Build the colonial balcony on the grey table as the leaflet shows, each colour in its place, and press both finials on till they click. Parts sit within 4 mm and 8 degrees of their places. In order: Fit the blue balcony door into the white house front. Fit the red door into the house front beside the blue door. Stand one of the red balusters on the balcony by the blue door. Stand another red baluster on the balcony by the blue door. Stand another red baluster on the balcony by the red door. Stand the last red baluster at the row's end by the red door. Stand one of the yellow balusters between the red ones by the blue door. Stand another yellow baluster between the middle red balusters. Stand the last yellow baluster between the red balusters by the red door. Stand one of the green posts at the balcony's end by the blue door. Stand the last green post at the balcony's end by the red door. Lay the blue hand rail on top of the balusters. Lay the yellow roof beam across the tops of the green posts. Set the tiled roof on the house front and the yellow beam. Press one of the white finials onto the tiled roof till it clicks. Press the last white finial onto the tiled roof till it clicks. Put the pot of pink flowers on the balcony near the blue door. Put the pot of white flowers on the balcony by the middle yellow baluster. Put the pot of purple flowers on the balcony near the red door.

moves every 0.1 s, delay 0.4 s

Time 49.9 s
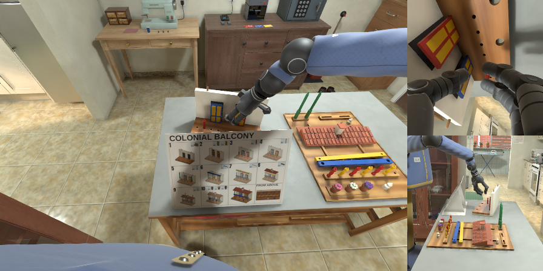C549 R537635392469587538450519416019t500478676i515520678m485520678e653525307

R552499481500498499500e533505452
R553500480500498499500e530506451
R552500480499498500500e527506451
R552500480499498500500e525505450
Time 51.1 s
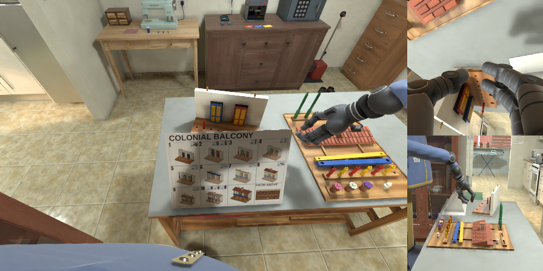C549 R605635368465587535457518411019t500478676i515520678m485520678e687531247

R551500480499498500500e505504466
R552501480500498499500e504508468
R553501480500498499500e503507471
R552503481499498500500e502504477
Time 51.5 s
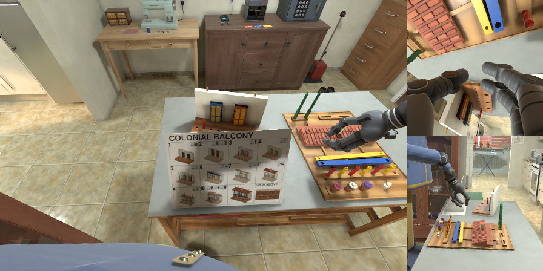C549 R627636360464587534460518410019t500478676i515520678m485520678e691533230

R552505481499498500500
R551508481
R549512482500499499500
R543517484500499499500
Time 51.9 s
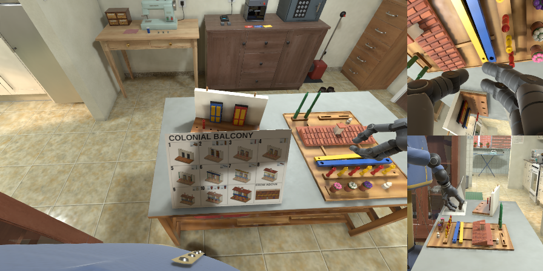C549 R650637352462587532463518409019t500478676i515520678m485520678e692535217

R534520488e500505499
R523521491
R511517496
R502513497
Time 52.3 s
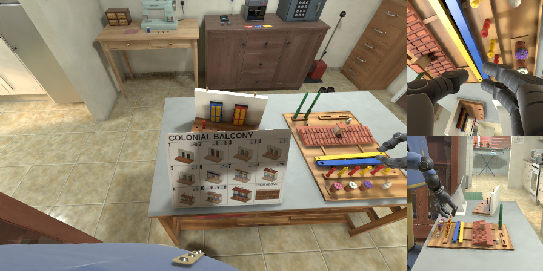C549 R671643345461587532465518408019t500478676i515520678m485520678e692539210

R499506499
hold
hold
hold
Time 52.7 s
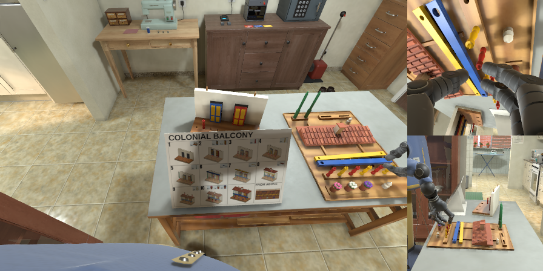C549 R678650342461587531465517408019t500478676i515520678m485520678e693540210

R498498500
hold
R498497500
R498497500
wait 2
R498508500500499500500
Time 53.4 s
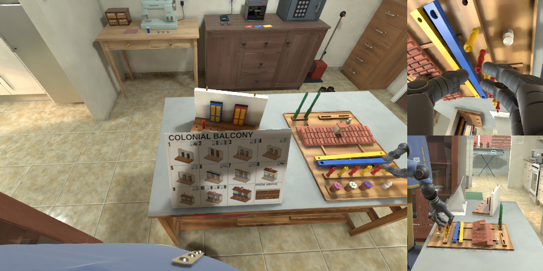C549 R678651342462587531465518408019t500478676i515520678m485520678e693540210

R499517500
R499519499
R499515499
R498507499
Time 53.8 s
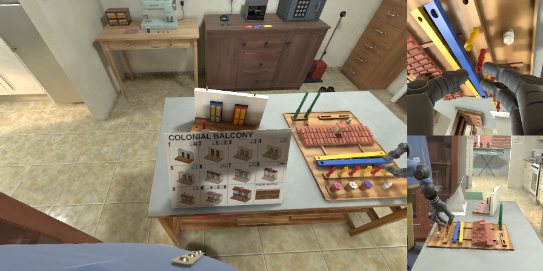C549 R678651342462587531465518408019t500478676i515520678m485520678e693541211

hold
hold
hold
hold
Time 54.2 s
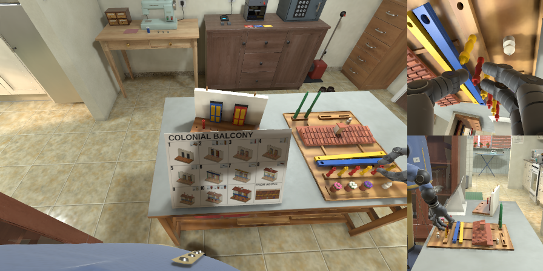C549 R677659342461587531466517408019t500478676i515520678m485520678e693543213

R500499499
R500499499
hold
hold
Rt500504500i500495500m500495500
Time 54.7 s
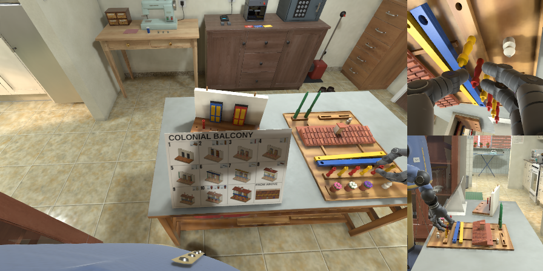C549 R677659342462587531465518408019t500478676i515520678m485520678e693543213

hold
Rt500504500i500495500m500495500
Rt500504500i500495500m500495500
Rt500504500i500495500m500495500
Rt500504501i500495500m500495500
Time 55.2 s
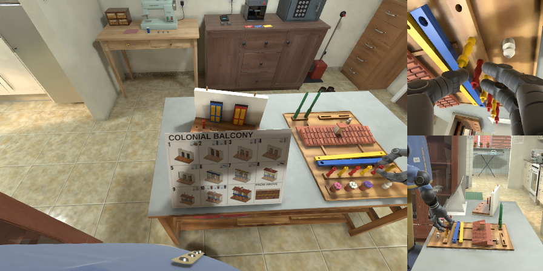C549 R678659342462587531465518408015t500480676i515518678m485518678e693543213

Rt500499501i500495500m500499500
Rt500502499i500498499m500497498
Rt500508496i500496498m500493497
Rt500513494i500493496m500490496
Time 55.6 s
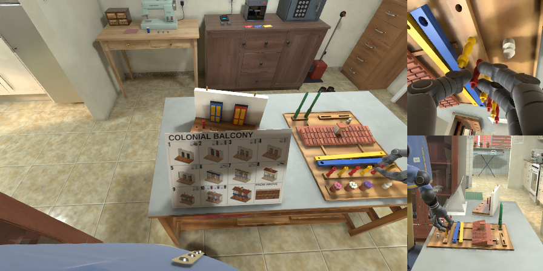C549 R678659342462587531465518408006t500484677i515512678m485513679e693543213

Rt500513494i500493496m500488495
R499497500m500487495
R499491500t500510496i500497499
R499481499i500498500e499493500
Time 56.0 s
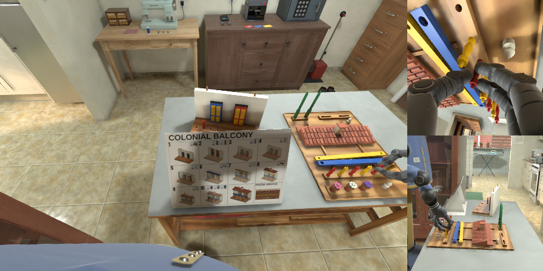C549 R678659342462587531465518408001t500486676i515507677m485513678e693543213

R494469501
R486457504
R477453507
R470453510500501500500
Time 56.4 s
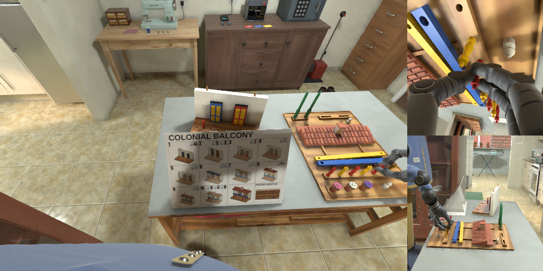C549 R678657342462587531465518408000t500488675i515502674m485513678e693541212

R461460514e499487507
R454470517500501500500e499488513
R448480519500501500500e499492519
R446488519500502500500e498494524
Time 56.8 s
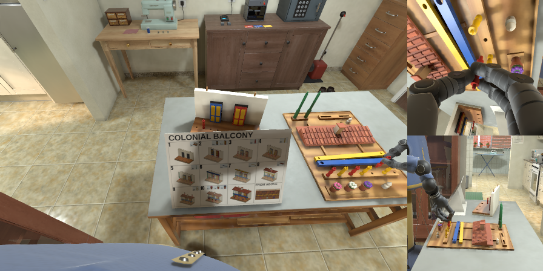C549 R671640345462587532465518408000t500488676i515502675m485513679e692537210

R445494519500502501500e498495526
R445497519500502501500m500485494e498496527
R445499519500502500500e497497531
R445501520500502500500e496497534
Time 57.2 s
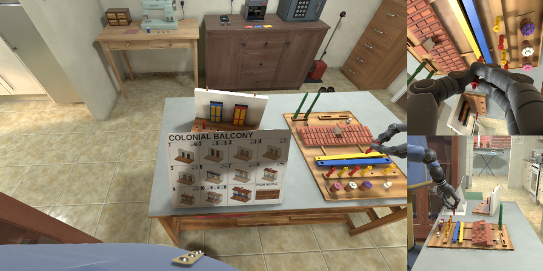C549 R652630352463587532463518409000t500488675i515502675m485513679e692533217

R445502520501502501500e495497534
R445502519501502501500
R445501519501502500500
R445502519500502500500
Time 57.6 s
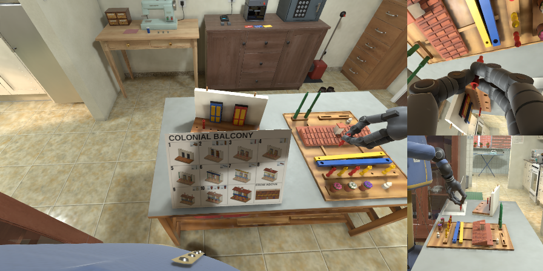C549 R629629360464587533460518410000t500488676i515502675m485513679e690530231

R445502520500502500500e488498544
R445503519501502500500e485498545
R445502519501502500500e484499544
R445502519501502501500e481500545
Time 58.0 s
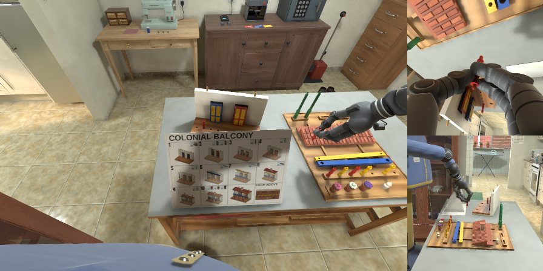C549 R607631369465587534457518411000t500488676i515502675m485513679e686529249

R445502519501502501500e479499545
R445502519500503500500
R445502520
R445503520501502500500
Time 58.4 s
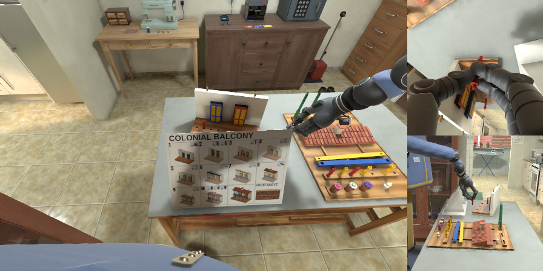C549 R584632377466587535455518413000t500488676i515502675m485513679e679527269

R445503519501502500500e470503545
R445504518500502500500e465501546
R445504519501502500500e464503544
R446507519501502500500e463507542
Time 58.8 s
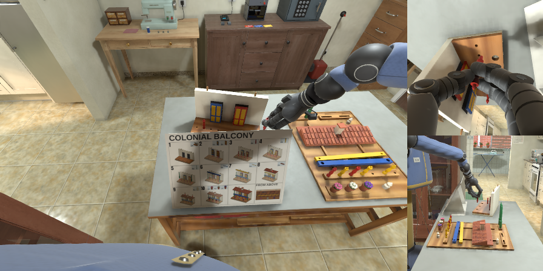C549 R561634386467587536452518414000t500488676i515502675m485513679e667526290

R449509518501502501500e464510538
R456513516500502501500
R466517512
R475522508501501500500
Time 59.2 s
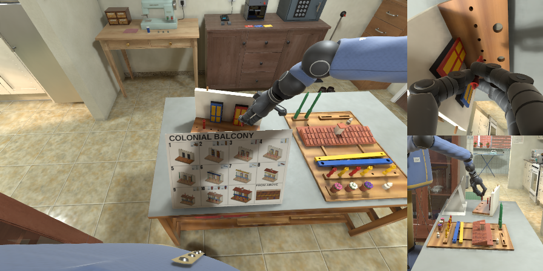C549 R539636394469587538449518416000t500488676i515502675m485513679e651527309

R484523505
R491519501
R497512500e498509503
hold
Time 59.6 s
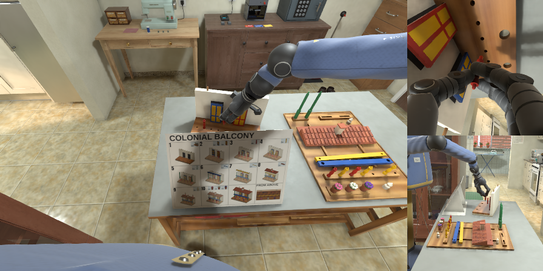C549 R522643400469587538447517417000t500488676i515502675m485513679e639533321

hold
R499499499
hold
hold
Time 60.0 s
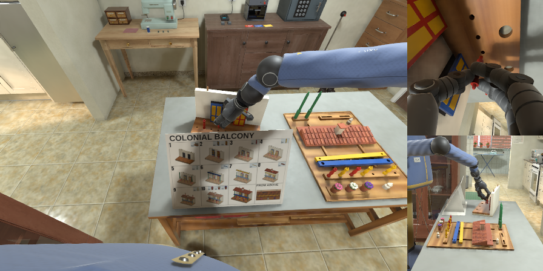C549 R519651401469587539447518417000t500488676i515502675m485513679e637537323

hold
R499501499500500501500
R499504499501500502500
R500505498501500502500
R500505499
R499505500
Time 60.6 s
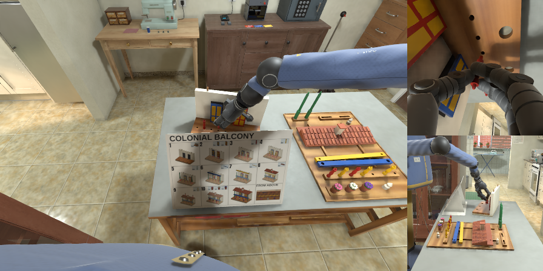C549 R519651401469587539447518417000t500488676i515502675m485513679e638537323

R498505500
R499505499
R499505499
R499505499
